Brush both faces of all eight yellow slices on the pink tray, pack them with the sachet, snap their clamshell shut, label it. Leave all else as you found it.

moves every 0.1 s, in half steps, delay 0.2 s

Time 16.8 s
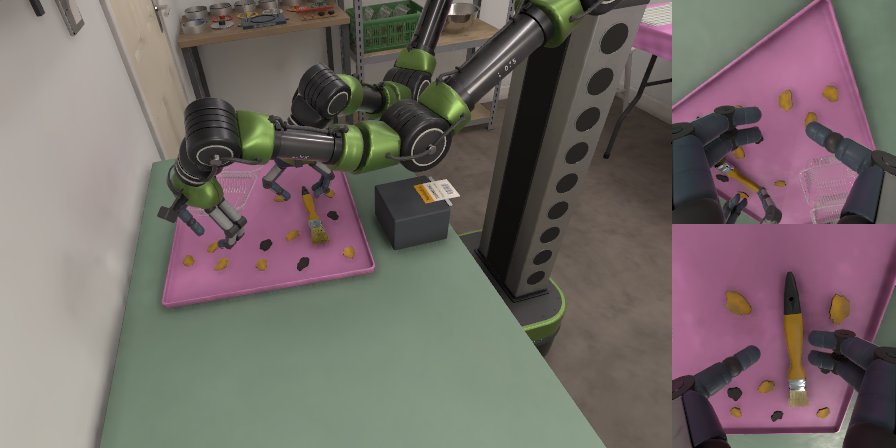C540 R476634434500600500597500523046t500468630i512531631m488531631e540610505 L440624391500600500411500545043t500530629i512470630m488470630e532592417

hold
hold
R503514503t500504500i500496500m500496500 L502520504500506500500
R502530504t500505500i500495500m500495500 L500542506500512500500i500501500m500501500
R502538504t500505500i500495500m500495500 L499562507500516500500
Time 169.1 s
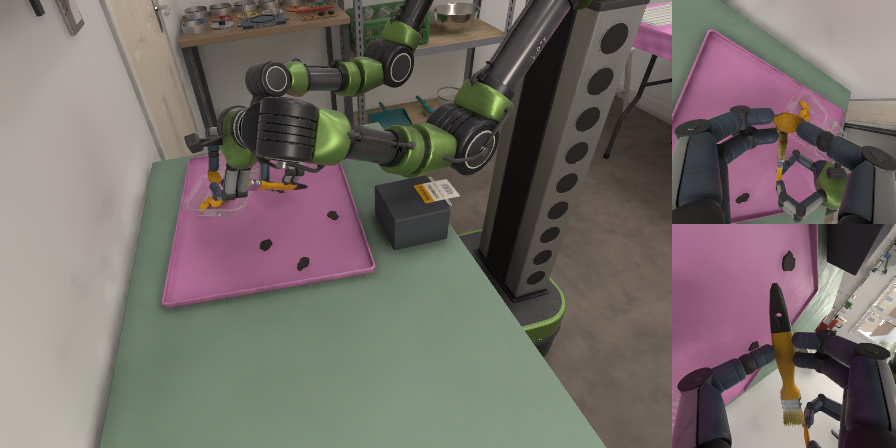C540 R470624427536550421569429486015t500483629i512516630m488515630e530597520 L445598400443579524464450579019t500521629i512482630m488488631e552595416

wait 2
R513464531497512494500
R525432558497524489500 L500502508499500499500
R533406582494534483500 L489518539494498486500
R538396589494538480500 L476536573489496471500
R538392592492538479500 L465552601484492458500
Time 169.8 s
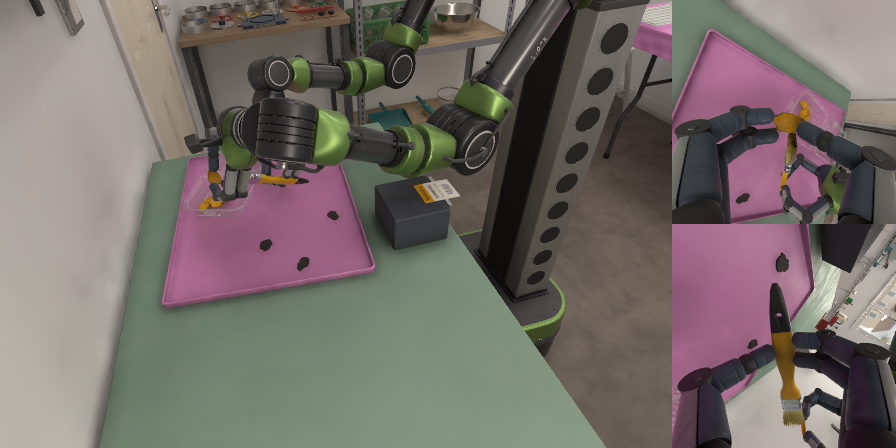C540 R472618432532548418565426482015t500483629i512516630m488515630e534601525 L445599400443579524464450579019t500521629i512482630m488488631e552595417

R538392592492538479500 L459560612482492454500
R538392592492538479500 L460564615481490453500t500497498i500500501m500503498
R538398586492536479500 L460564615481492453500
R530424565495526485500 L461564616481492453500
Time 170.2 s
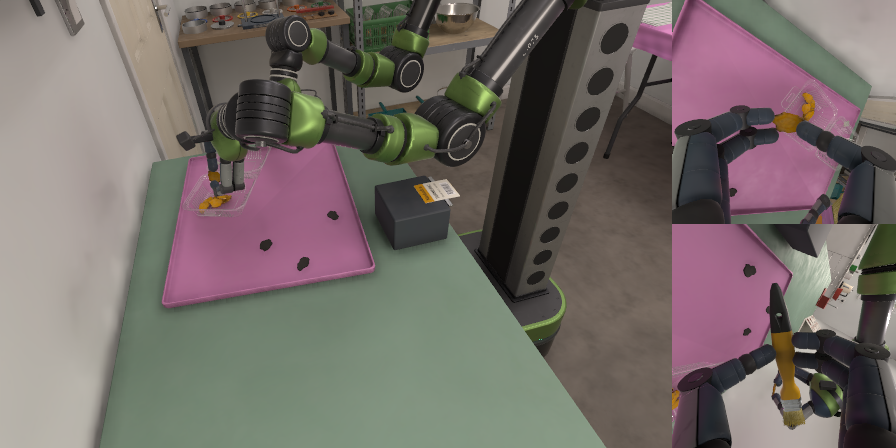C540 R477601446518542411552419472015t500483629i512516630m488515630e540606532 L440607415461591516452465581019t500521629i512482630m488488631e544592425

L461566613482492454500i500501500
L463568605483492457500t500499500i500502498m500503498
L467572592486492462500
L480572563490494475500
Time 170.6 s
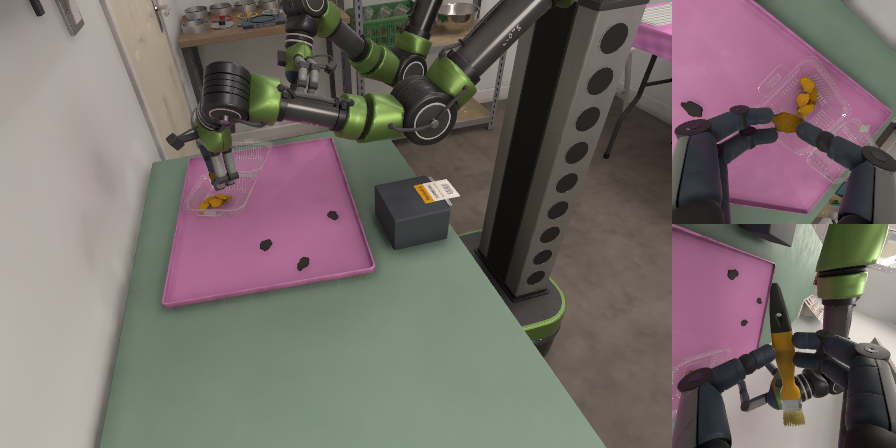C540 R481590455509539408541415468015t500483629i512516630m488515630e541608535 L434619432486599506442487581019t500520628i512482631m488487631e533583434

L493570534
Rt500512494 L502564513
L504558504
L503546503
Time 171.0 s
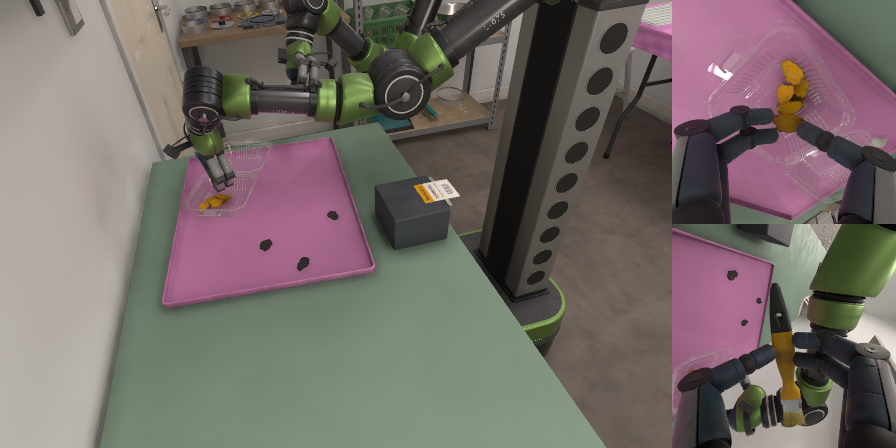C540 R481589455509539408541415468015t500483629i512516630m488515630e541608535 L430630442500600500439500579019t500521628i512482630m488488631e527577439

L501532501
L501518501
hold
hold
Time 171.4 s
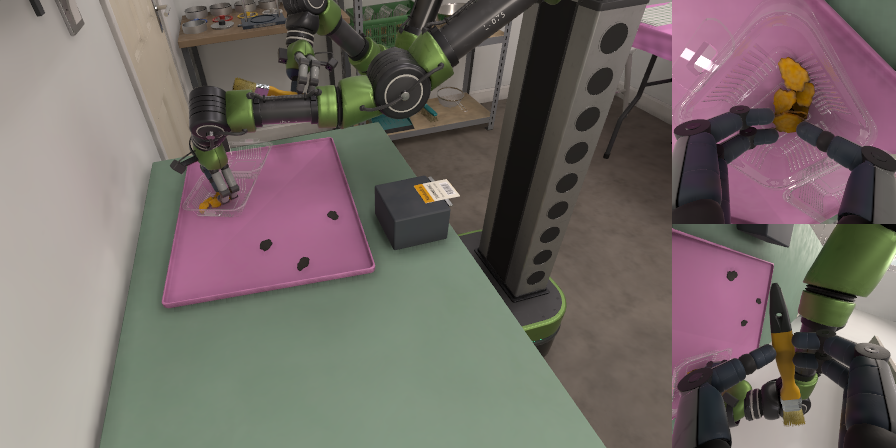C540 R481589455509539408541415468015t500483629i512516630m488515630e541608535 L430638442500600500439500579019t500521628i512482630m488488631e527577439

Lt500497499i500501501m500502499
hold
hold
hold
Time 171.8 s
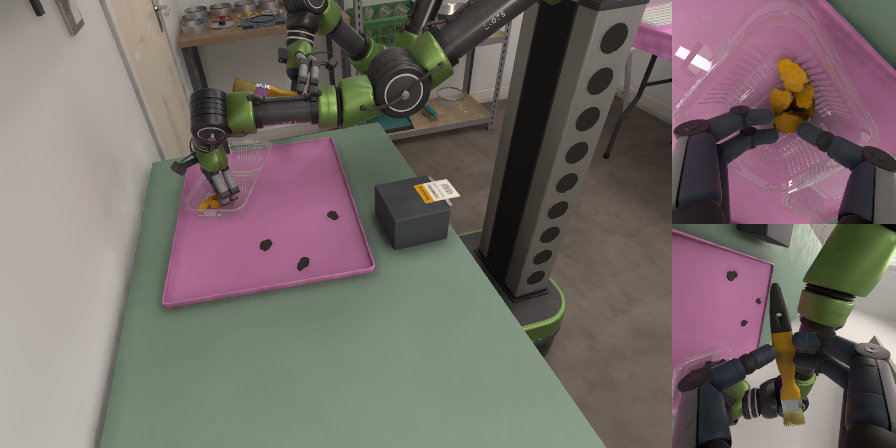C540 R481589455509539408541415468015t500483629i512516630m488515630e541608535 L430638442500600500439500579019t500521628i512482630m488488630e527577439

hold
R501498499
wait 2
Lt500499500i500501500m500501500
Lt500500501i500501500m500501500
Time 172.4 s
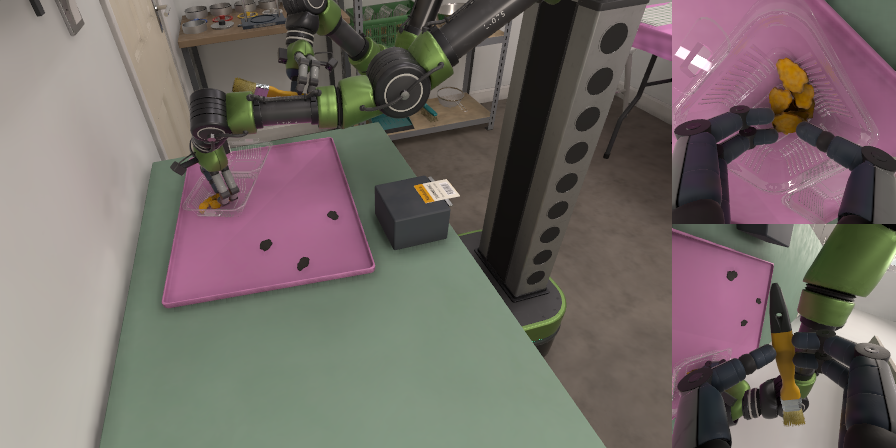C540 R481589455509539408541415468015t500483629i512516630m488515630e541607535 L430638442500600500439500579019t500521628i512482630m488488630e527577439

L506504500t500502500i500498500m500498500
Lt500503500i500497500m500497500
Lt500505500i500495500m500495500
Lt500509500i500491500m500488500
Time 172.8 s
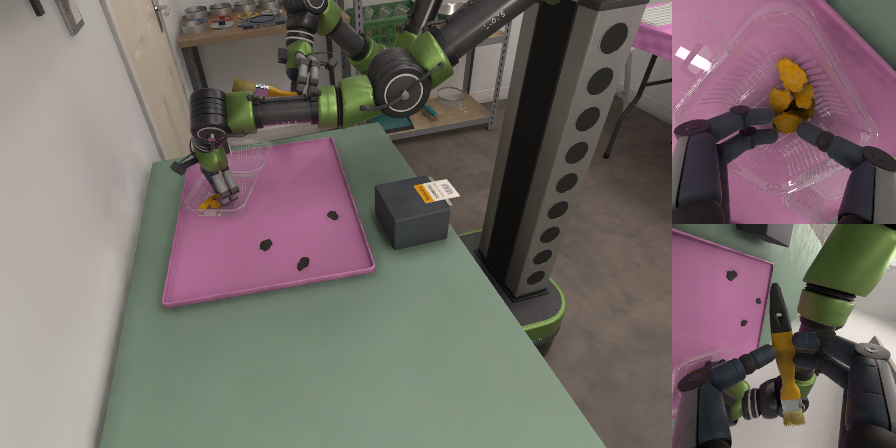C540 R481589455509539408541415468015t500483629i512516630m488515630e541607535 L430638442500600500439500579021t500522628i512481630m488487630e527577439

L503498500t500507501i500493500m500487500
Lt500502501m500490500
hold
hold
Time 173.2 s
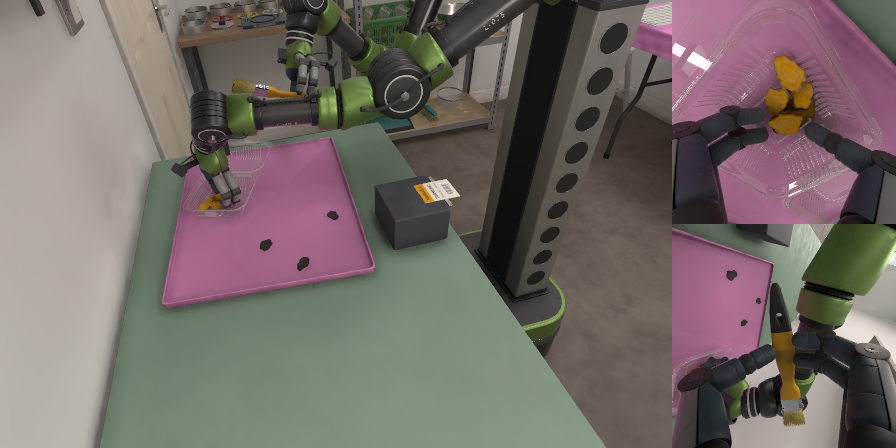C540 R481589455509539408541415468015t500483629i512516630m488515630e541608535 L430639442500600500439500579039t500529629i512473630m488474631e527577439

hold
Rt500512493i500490495 L501500501
Lt500501500
hold
hold
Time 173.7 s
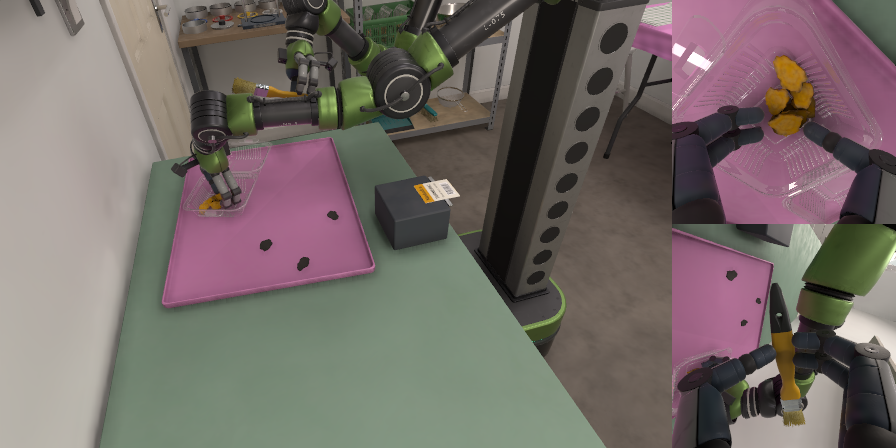C540 R481589455509539408541415468015t500484629i512516630m488515630e541608535 L430639442500600500439500579039t500528629i512473630m488473631e527577439

L503498500
L503492500
L503480500
L510458495494504500500
L519432485489512500500
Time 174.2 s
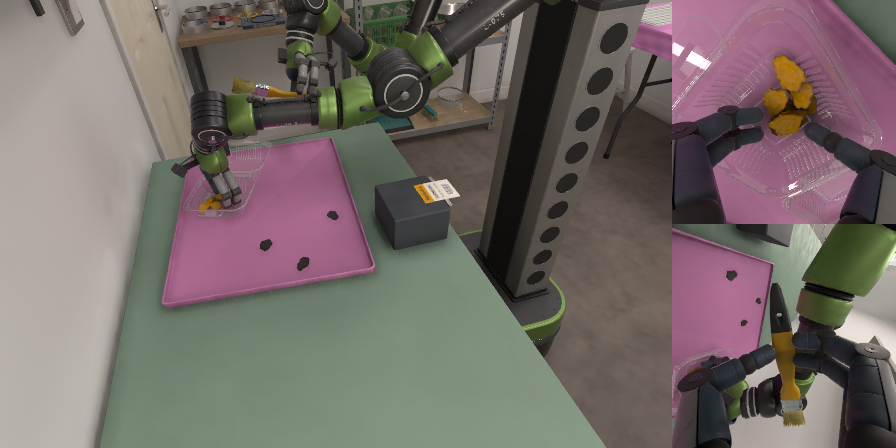C540 R481589455509539408541415468015t500484629i512516630m488516630e541608535 L430638442500600500439500579040t500529629i512473630m488473631e527577439

L538424467479524502500
L560436446468536503500
L578456427458546502500
L589468418451554504500
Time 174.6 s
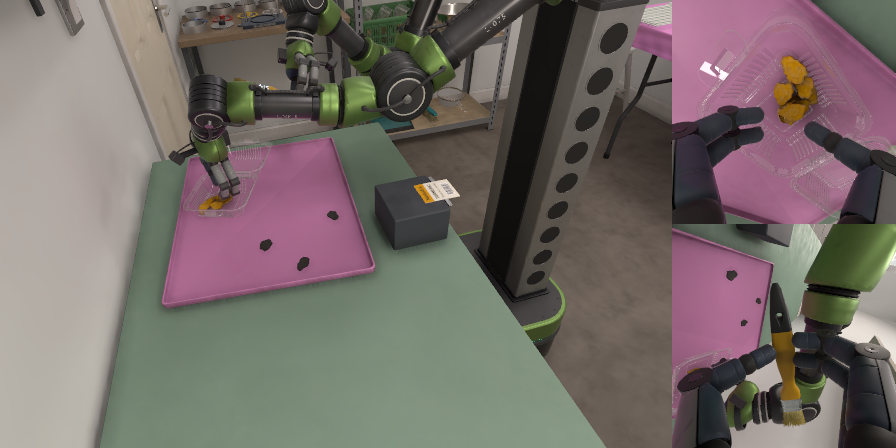C540 R481589455509539408541415468015t500484629i512516630m488516630e541607535 L433629439498600493445505583040t500529629i512473630m488473631e531582439

L593472414448556504500
L594474412446556505500
R501508496506492505500 L595476411445554507500
R498526487516478518500 L595478411444554511500
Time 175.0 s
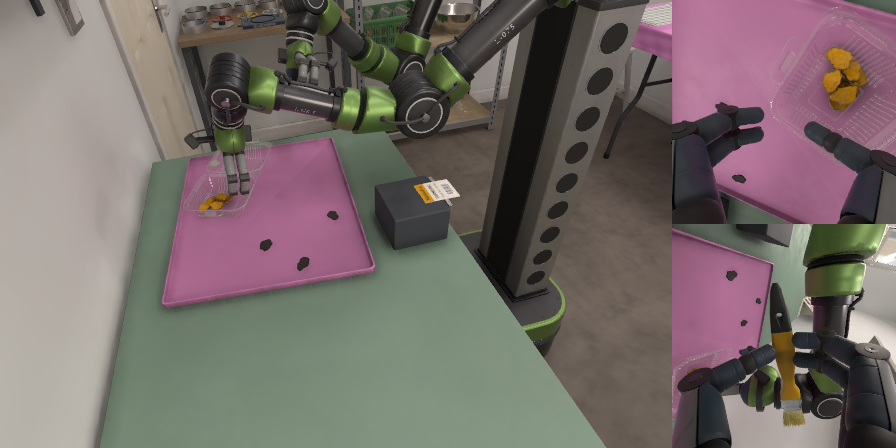C540 R481589455509539408541415468015t500484629i512516630m488516630e541607535 L446624426490595469469527591040t500529629i512473630m488473631e541592439

R496542478527466527500 L594478412444552514500
R495550473534458534500 L593478414443552515500
R494554471538454535500 L591478415442552512500
R497554470540452537500 L591480415441552508500
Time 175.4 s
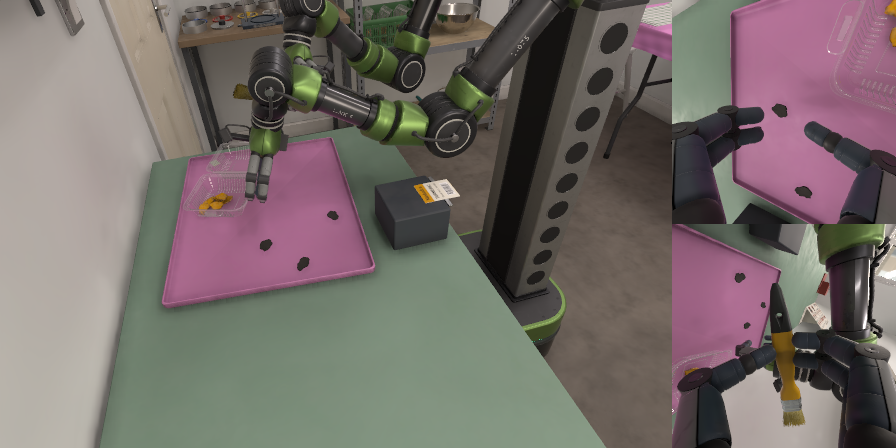C540 R480594453516548413552422466015t500484629i512516630m488516630e539606531 L460620411472581448493552585040t500529629i512473630m488473631e557604439

R497556470540452537500 L593478414442552501500
R497556470540452537500 L594478412443552497500
R497556470540452537500 L594476410446554491500
R497556470538452535500 L595476408446556488500
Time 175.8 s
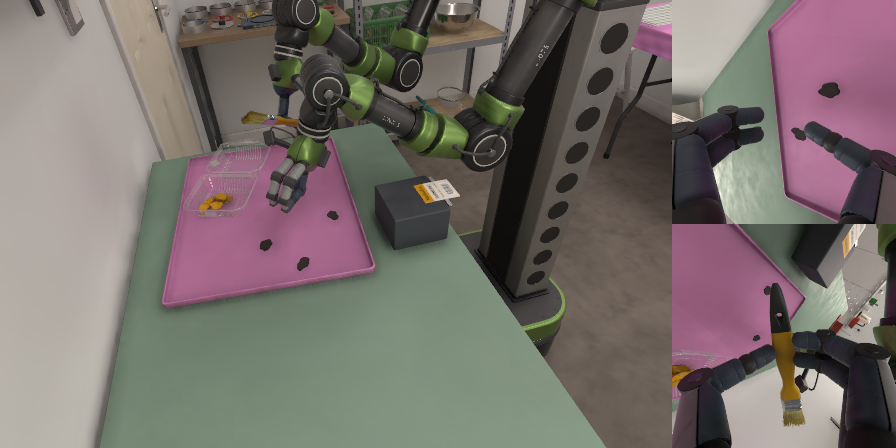C540 R480603448525568431575441469015t500484629i512516630m488516630e536602524 L474616397451561437512576564040t500529629i512473630m488473631e574612440

R499556469538452535500 L582480423456548489500
R499556469537452537500 L556486451470530491500
R500558470538452538500
R499558472538452538500
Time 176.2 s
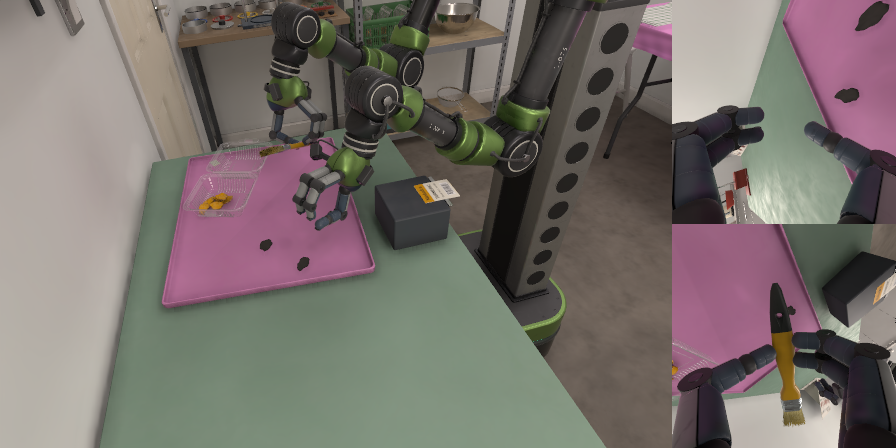C540 R479613444526585455591463481015t500484629i512516630m488516630e537599518 L488613383436547439531588536040t500529629i512473630m488473631e587615441

R499558472538452538500
R500558470537452537500
R502562472535454535500
R502570474533458533500
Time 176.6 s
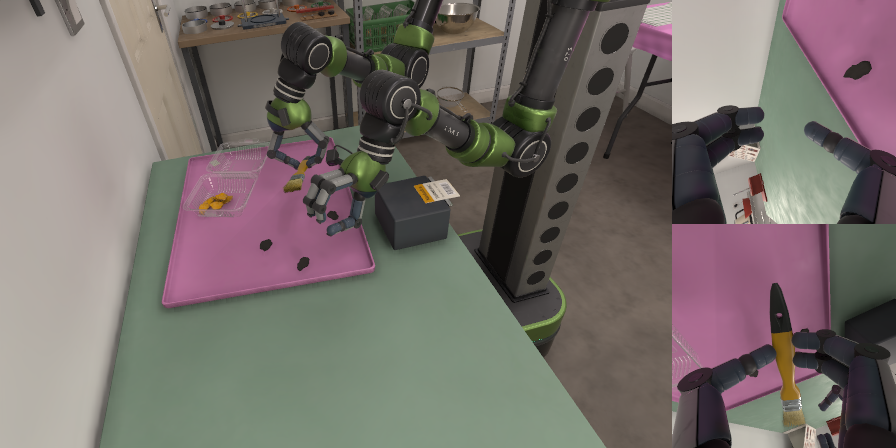C540 R479623440516597480599484501015t500484629i512516630m488516630e540598512 L490612382435545439534589531040t500529629i512473630m488473631e588615441

R501570482524468524500
R501566490
R503554497506492508500
R501540501
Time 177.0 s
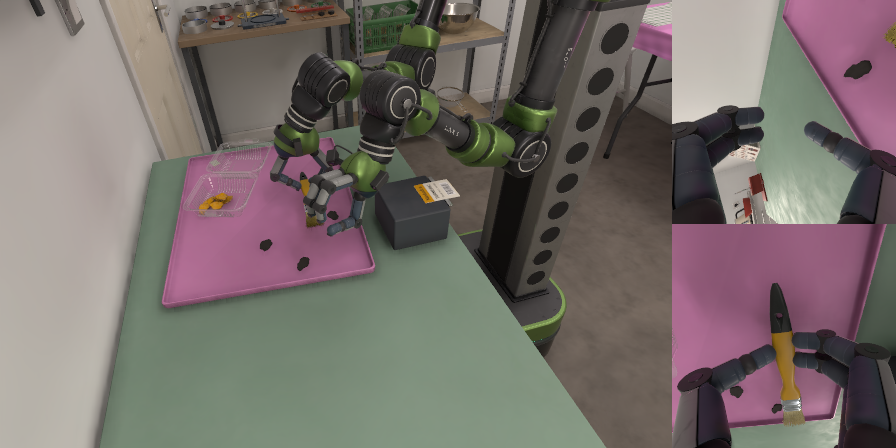C540 R478634436502600498598498521015t500484629i512516630m488516630e543598509 L490612381435545439533589531040t500529629i512473630m488473631e588615441

R503526503
hold
hold
R501502501
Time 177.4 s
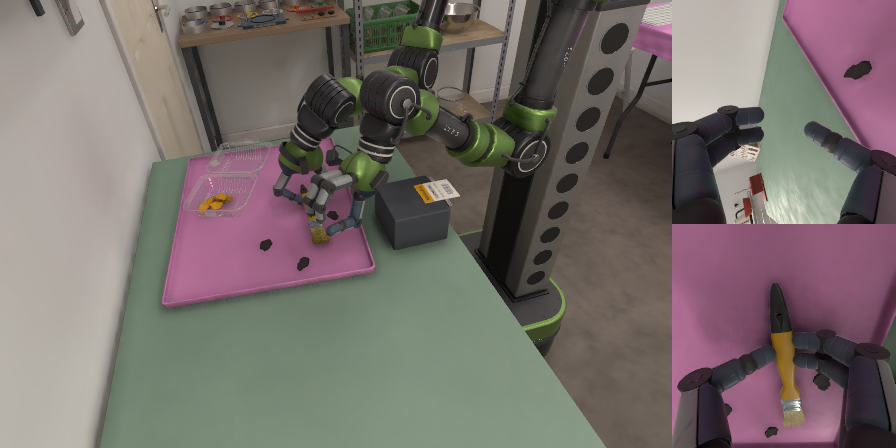C540 R478640436500600500597500523015t500484629i512516630m488516630e544599510 L490612382435545439533589531040t500529629i512473630m488473631e587615441

hold
hold
hold
Rt500506497i500495498m500495497
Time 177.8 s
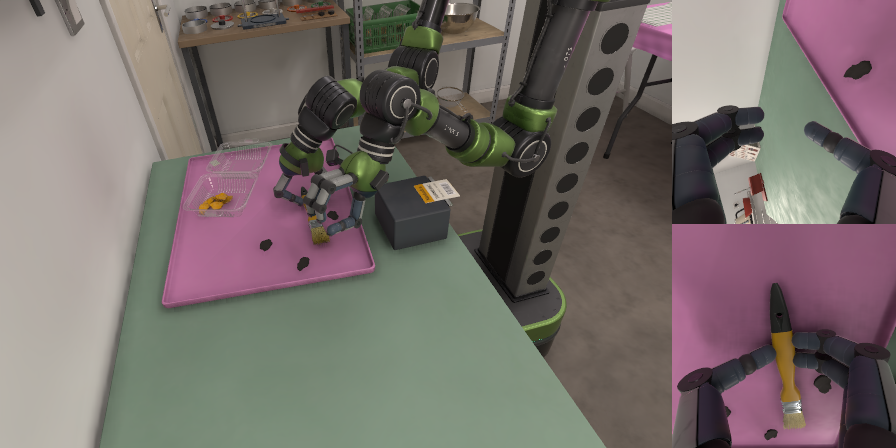C540 R478641435500600500597500523015t500484629i512516630m488516630e544599510 L490612382435545439533589531040t500529629i512473630m488473631e587615441

R501500501t500500501i500499500m500499500
Rt500498500i500501500m500501500
Rt500497500i500503500m500502500
R502500504t500496500i500504500m500504500
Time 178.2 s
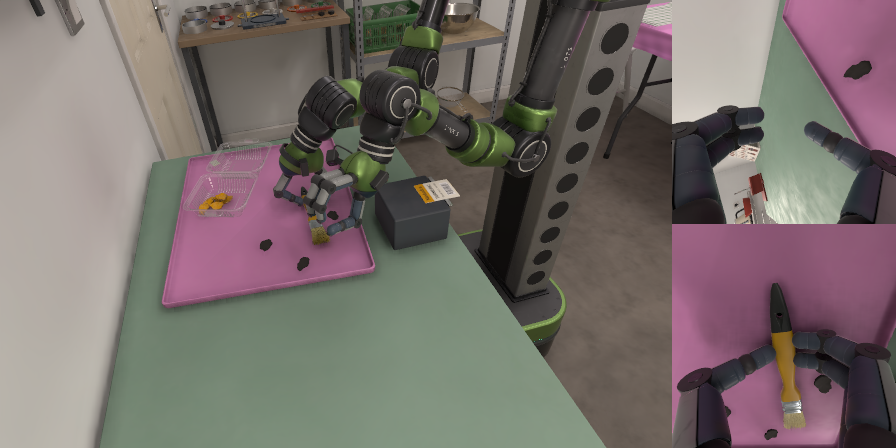C540 R478641435500600500597500523017t500483629i512517630m488516630e544599510 L490612382435545439533589531040t500529629i512473630m488473631e587615441

Rt500492500i500508500m500509500
Rt500490501
Rt500490501
Rt500492501
